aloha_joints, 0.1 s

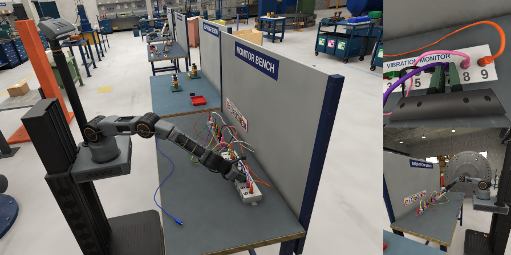R joints 30 73 49 55 26 -74, 723 -311 68, 72 -1 -69, -1 -100 0, 13. Torso joints 574. Base. Camera 387 -1137 853, 12 86 -49, 98 -18 -8
[0.531, 1.278, 0.854, 0.957, 0.455, -1.286, 0.14, 0.574, 0.000, 0.000, 0.000]

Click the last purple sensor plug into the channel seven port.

[0.527, 1.350, 0.778, 0.868, 0.464, -1.204, 0.00, 0.573, 0.000, 0.000, 0.000]
